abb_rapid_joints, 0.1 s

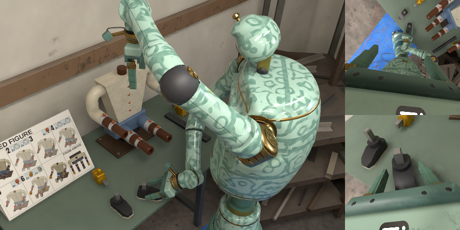R joints 41 1 -116 71 11 -93 -32, 388 11 38, 85 1 -53, 2 -100 1, 72. L joints 138 18 -103 78 -93 128 -166, 403 83 656, 0 0 -100, 0 -100 0, 110. Torso joints 533. Base. Camera 145 1044 1268, 12 -78 -61, -99 -17 2
T_ROB_R: MoveAbsJ [41.4,1.4,-116.4,71.2,10.9,-93.5,-31.8], vmax, fine, tool0;
T_ROB_R: g_MoveTo 72.3;
T_ROB_L: MoveAbsJ [138.0,17.9,-103.4,77.6,-92.5,127.5,-166.4], vmax, fine, tool0;
T_ROB_L: g_MoveTo 110.0;
Set_torso [532.6];
Set_base [0.0,0.0,0.0];

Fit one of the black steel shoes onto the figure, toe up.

T_ROB_R: MoveAbsJ [41.6,-0.6,-118.1,64.8,9.3,-87.5,-31.9], vmax, fine, tool0;
Set_base [-0.1,-0.1,0.0];
